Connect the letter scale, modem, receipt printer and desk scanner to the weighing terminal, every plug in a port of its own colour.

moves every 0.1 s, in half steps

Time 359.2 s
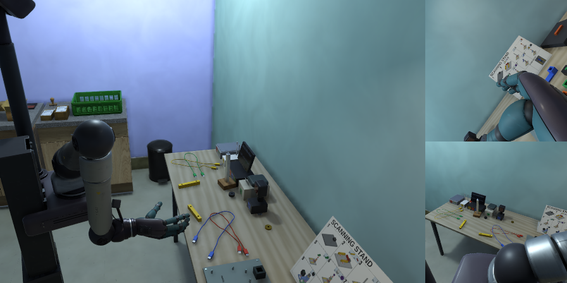C526 R470680485554504584584504446096t515488623i521606624m504606625r487607622l472604602e427595444

R498500501
B501501500
B505505500
R499498502 B510511500
B515517500
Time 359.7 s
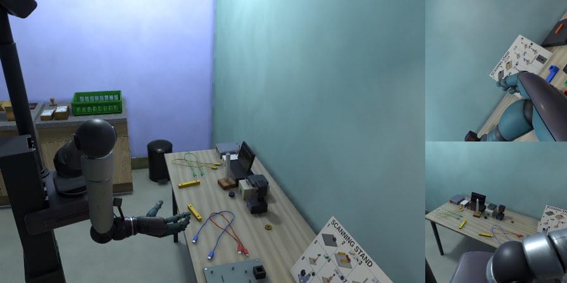C526 R471680488554503584584504445096t515488623i521606624m504606625r487607622l472604602e428595447

B519522500
B523526500
B527531500
B531535500
B535539499
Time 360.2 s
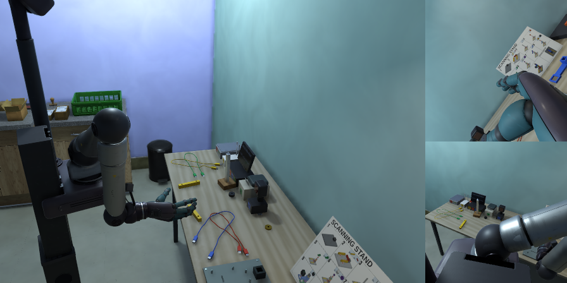C526 R476680510554503584584504446096t515488623i521606624m504606625r487607622l472604602e432595467

B538542499
B541545500
B543548500
B545550500
B546552500
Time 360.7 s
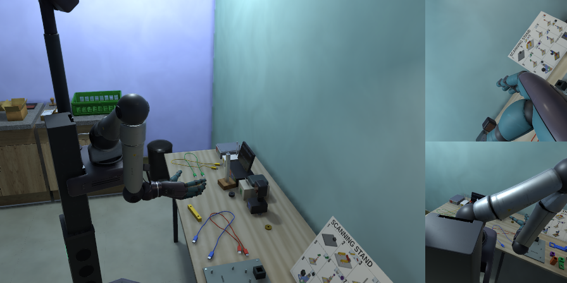C526 R484680544555503584584504445096t515488623i521606624m504606625r487607622l472604602e440595500

B547553500
B548554499
B548553499
B548553500
B547552500
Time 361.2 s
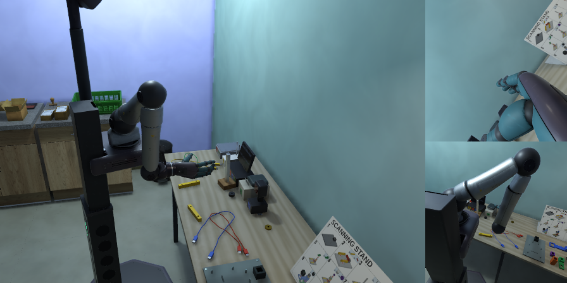C526 R493680582555504584584504445096t515488623i521606624m504606625r487607622l472604602e449595538

B545550500
B543548500
B540546500
B538543499
B535539499
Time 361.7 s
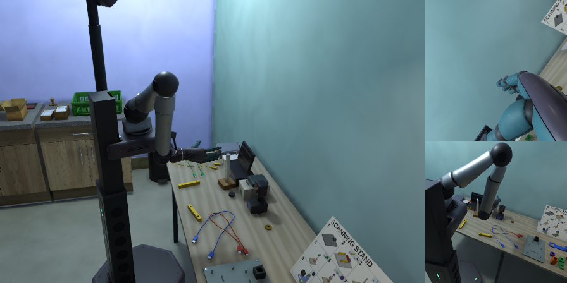C526 R501680615555504584583504445096t515488623i521606624m504606625r487607622l472604602e457595572

B532535500
B527531500
B523526500
B519521500
B515516500
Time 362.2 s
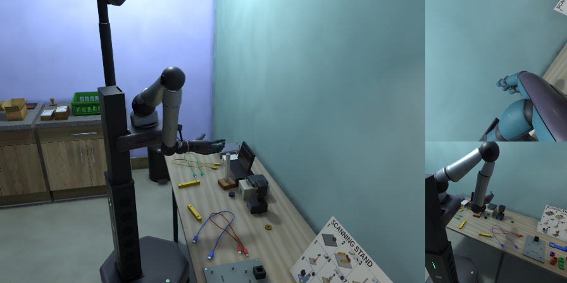C526 R505680634555504584583504445096t515488623i521606624m504606625r487607622l472604602e462595593

B510511500
B505506500
hold
hold
hold
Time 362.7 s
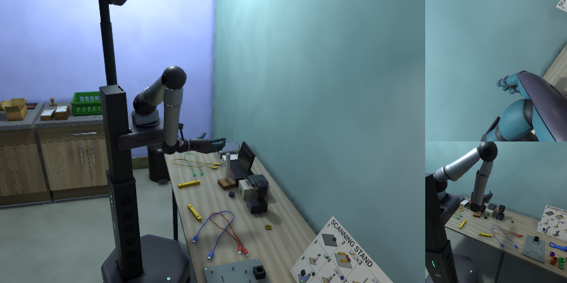C526 R506680637555503584583504445096t515488623i521606624m504606625r487607622l472604602e462595597

hold
hold
hold
R498506501
R498516501e500516500
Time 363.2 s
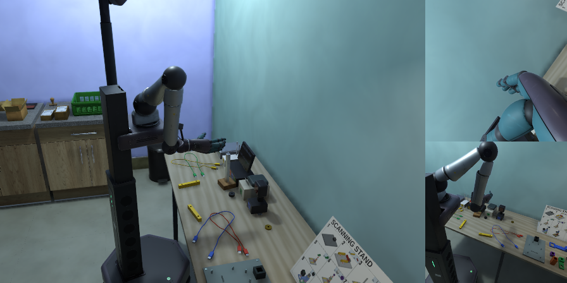C526 R506681637555504584584504445096t515488623i521606624m504606625r487607622l472604602e463595596

R498528499e499528502
R500540500e498540501
R499552502e503552497
R499560502e506564493
R498558501e504560495
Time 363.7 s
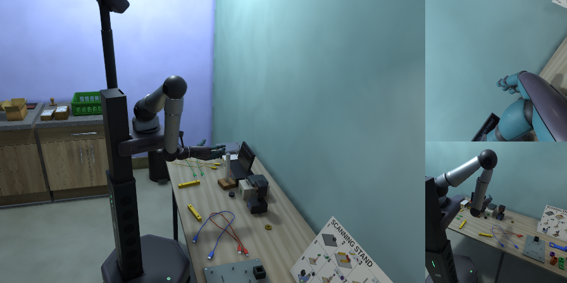C526 R506691637555503584584504445096t515488623i521606624m504606625r487607622l472604602e463605596

R498554501e501554498
R498550501e499550502
R499550502e499550502
R500552500e500552500
R500552500e501554498
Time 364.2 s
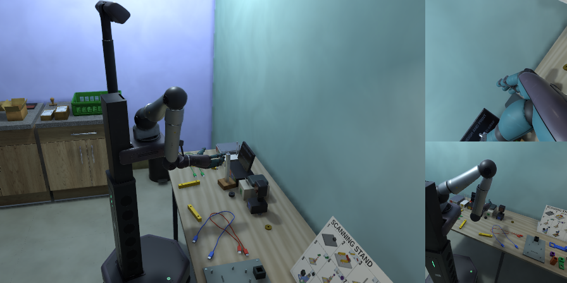C526 R506703637555504584584504445096t515488623i521606624m504606625r487607622l472604602e463616596

R498550499e500550500
R498550501e500550500
R498550501e500550500
R499548502e499548502
R499550502e500550500
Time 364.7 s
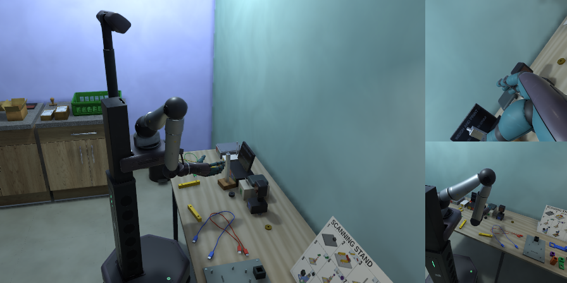C526 R506714637555504584583504445096t515488623i521606624m504606625r487607622l472604602e463628595

R499548502e499548502
R498548501e499548502
R498548501e499548502
R498550501e500552500
R500548500e498548501
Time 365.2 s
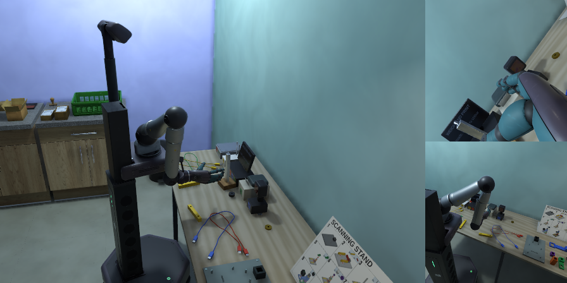C526 R506725637555503584583504445096t515488623i521606624m504606625r487607622l472604602e463639596

R500540500e494538507
R500526500e494526507
hold
hold
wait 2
Rm500498500
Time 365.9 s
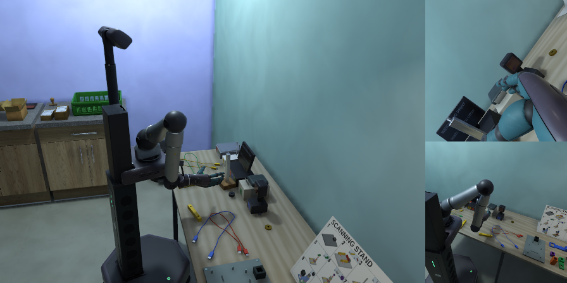C526 R506729637555503584583504445096t515488623i521606624m504606625r487607622l472604602e462644597

Ri498500500m500481499r500489501l500498501
Ri496500500m500456485r500458494l502476507
Ri495500500m502445462r502437467l506446496
Rm502459456r503450448l507439468
Ri498500500m502483469r502477457l505462455
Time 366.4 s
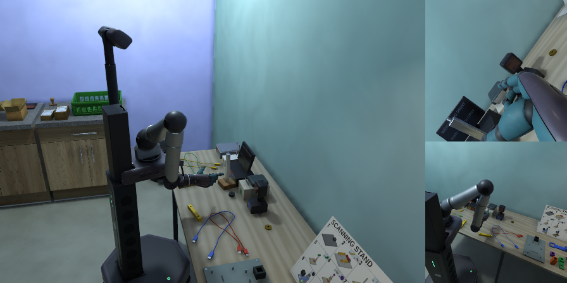C526 R506729637555503584583504445071t515488623i516604624m506545585r490540580l478541586e462644596

Rl501489465
Rm500499494l500500486
Rt500501500i500499500m500500496r500501495l500501494
R498500506493502504500t500512501i500489501
R498496514482504514500t500514501i500488501
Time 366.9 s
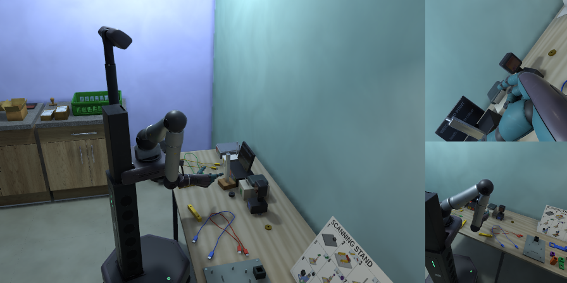C526 R506729637555506583583504444061t515495624i516598625m506544575r490540567l478539560e462643597

R498492524466506524500t500515501i500485501
R498490537451508536500t500513500i500486500
R498490545442512544500t500513500i500487500
R498490551437514547500t500513500i500488500
R498494553442514544500t500511500i500488500
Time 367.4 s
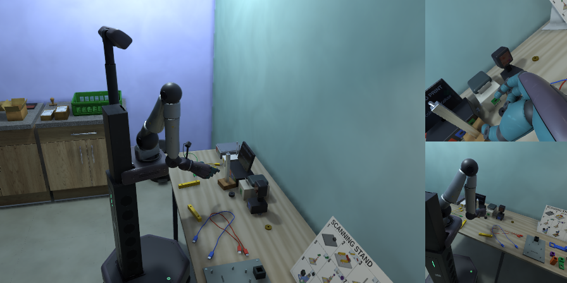C526 R506730645553551568577504437030t515516624i516577625m506544575r490540566l478539560e456620623

R496498553452514539500t500509500i500488500
R496504551462514533500t500509500i500495500
R499506549467516530500t500502500i499496500
R499510549472514528500t500503500
R499510549477514525500t500503499i500496499m500500499l501500499
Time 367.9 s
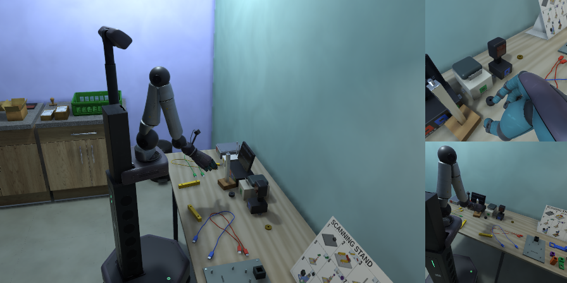C526 R506732655543579544570503428017t515524624i515568625m506544575r490540566l478539560e439608650

R498512545480514521500t501513497i502487497m500500497r500500498l501500498
R500514546482514522500t500504499i500495499m500500499r500500499l500500499
R499516548482514520500t501509498i501491498m500500498r500500498l500500498
R499522564485518519500t499494502i498507502m500500502r500500501l500500501
R497530580488526515500i499507502
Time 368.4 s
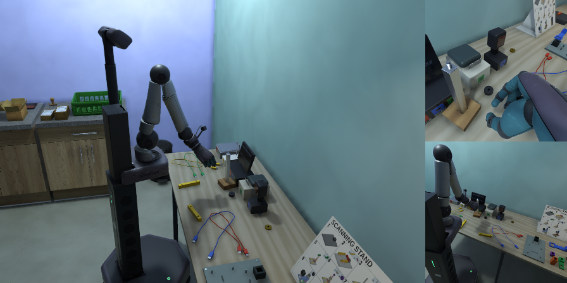C526 R506735666535589529561502421007t515530624i516562625m506544573r490540565l479539559e439608659

R492540597494532509500e564528578
R489548609502536494500t500498500
R487552617509538482500
R486552621511540474500
R487552623512540472500
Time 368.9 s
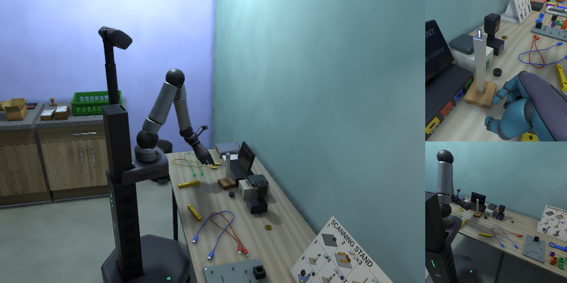C526 R504746691548585520537501407013t515527624i515566626m506544574r490540566l479539560e455618680

R487552623510538472500
R489554623508538471500
R489554623506538469500
R489554623505540466500
R489552623503540468500
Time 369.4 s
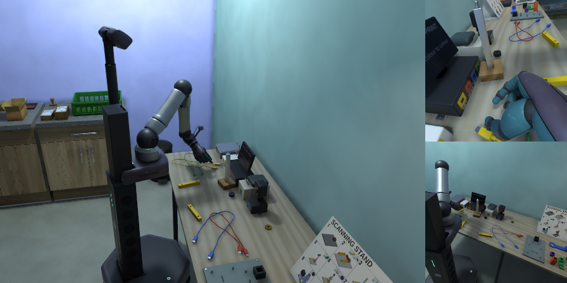C526 R503757718571570506508500400013t515527624i515566626m506544574r490540566l479539560e462639708

R489548615501536473500
R492538597499530481500
R494528575501522490500
R498518553501516498500
R499510533501510502500
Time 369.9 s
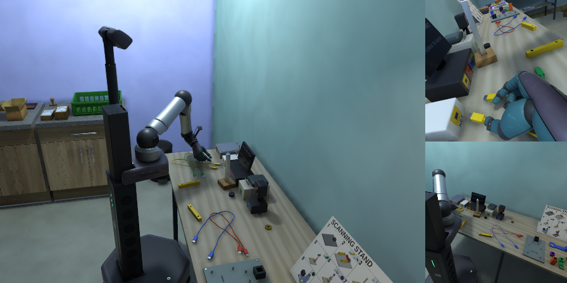C526 R502764736577563490488499401013t515527624i515566626m506544574r490540566l479539560e461659723

R500504516
hold
R498500499500500500500
hold
hold
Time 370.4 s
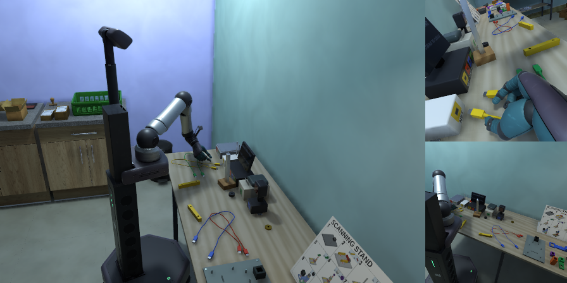C526 R502765737577563489486499401013t515527624i515566626m506544574r490540566l479539560e461661724

R524508494503500505500
R544518489503500511500
R553528488503500513500
R544530489501498511500
R529528493500498506500
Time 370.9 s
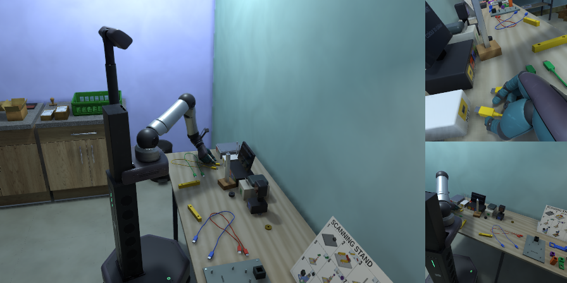C526 R510770736572568490487500401013t515527624i515566626m506544574r490540566l479539560e467663721

R516524496
R509518496
R503512497
hold
R501500498502500501500
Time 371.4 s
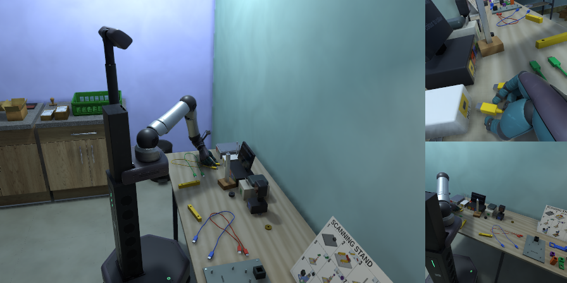C526 R512773736572569490487500401013t516527624i515567626m506544574r490540566l479539560e468666722

hold
hold
R499500496t499504501i500494500
hold
Rt499505500i500493500
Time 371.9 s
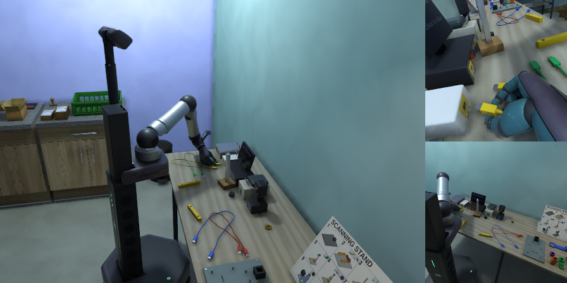C526 R512773735572569491487500401009t516529625i515562626m506544574r490540566l479539560e468666721

Rt499507499i500493499
Rt499507499i501494500
Rt499502499i500497499
R499494496t500514496i502486495m500500498r500500499l500500499
R497484495t502526490i505475488m500500497r500500497l501500497
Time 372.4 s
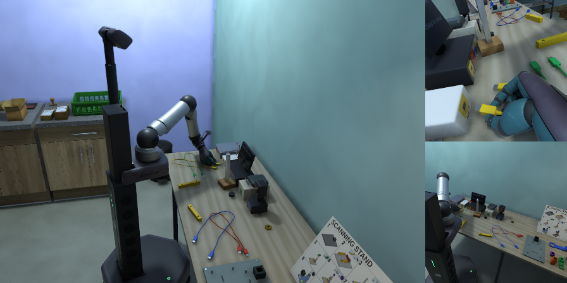C526 R512773735572569491487500401004t515532625i516558626m506544573r490540566l478539559e468666721

R489474495501498498500t503530487i506472486m500500497
R475468491499496496500t502522492i504480491m500500497r500500497l501501497
R462460488500490494500t502515495i503486494m500500497r500500497l501501497
R457456484498484493500i501485494m500500497
R465462484500474494500t502516495i499484494m500500497r500500497l500500498
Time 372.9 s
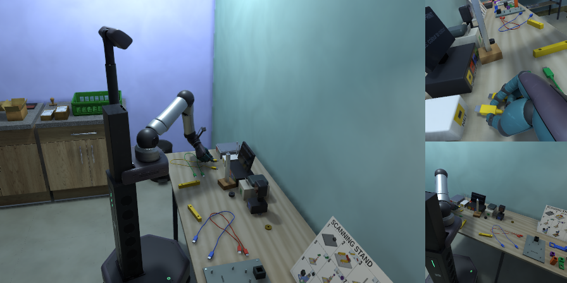C526 R506765734574567496494500400003t515533624i516558625m506544569r490540561l479540555e465658720

R476474487499468496500m500500497l500500498
R494488490500466500500m500500497r500501497l500500498
R508500494499466502500
R519510497499470504500m500500497r500501498l500501498
R527518499498476506500
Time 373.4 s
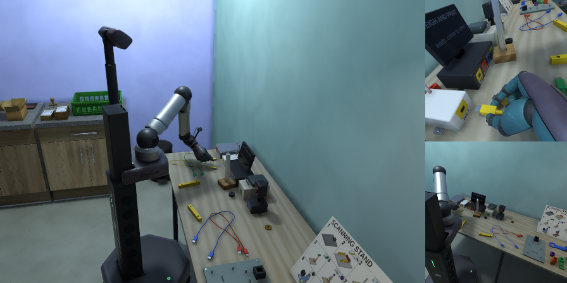C526 R506764733573567513518500402003t515533624i516558626m506544564r490541557l479541552e461652719

R529518502498484506500
R524516502498490506500m500501499r499501499l500501499
R515510500
R506504500
Rr500502499
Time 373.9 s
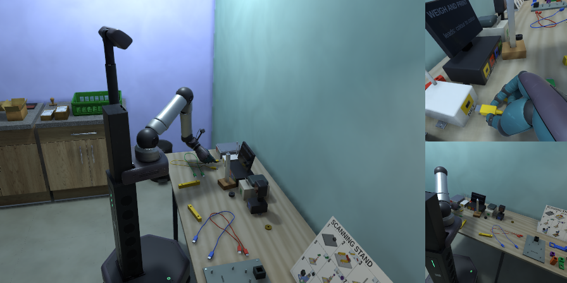C526 R510767734570569517524499403004t515533624i516558626m506545563r490542556l478542551e464653718

hold
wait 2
R499498498502500501500
R499498496
hold
R499498496
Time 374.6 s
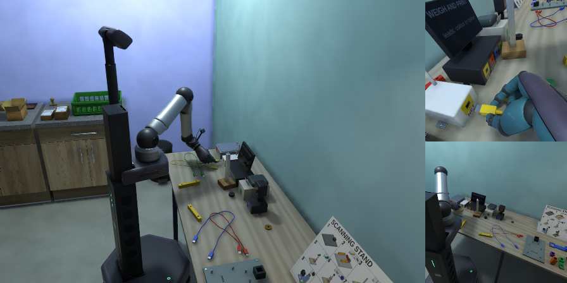C526 R510767734570569518524500403004t515533624i516558626m506545563r490543555l478542550e464652718

hold
hold
R511498497506506500500
R521498498510512501500
R525498499
R520498501506506500500
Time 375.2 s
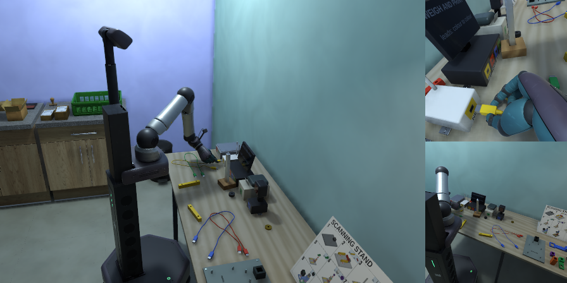C526 R513767734571569517519504402004t515533624i516558626m506545563r490543555l478542550e465652716

R514498502
R512498503
R514498504
R514500504
R510498501
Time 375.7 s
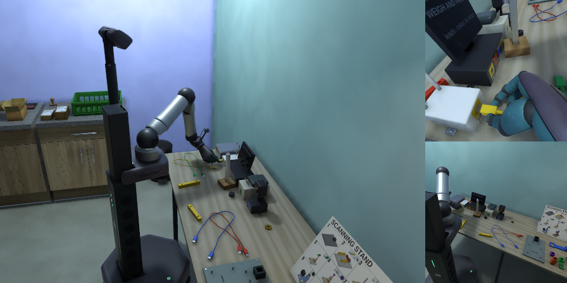C526 R516767735571569517519505402004t514533624i516558626m506545563r490543555l478542550e466653716

R508498500500500500500t503518494i503482493
Rt504521492i503479491
Rt504524491i504476489
Rt505527489i505473487
Rt506532486i507469484
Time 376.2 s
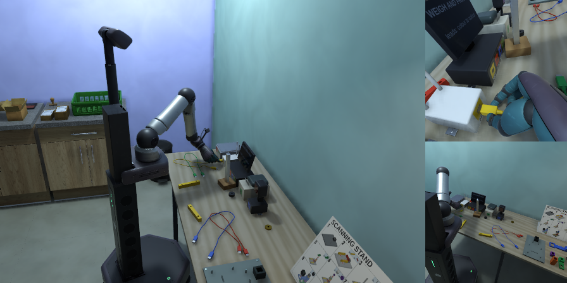C526 R516767735571569517519505402003t514533624i516558626m506545563r490543555l478542550e467653716

R513498506t506533485i507467483
R525498515
R531498525
R531498531
R526498528
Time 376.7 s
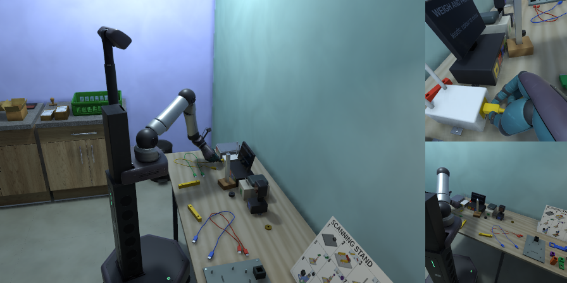C526 R519767737571569516518504402000t512538622i515562627m506545563r490543555l478542550e468655716

R523500521t506528486i507464481e498508506
R515500506
R508500494
R505500491
R505500495
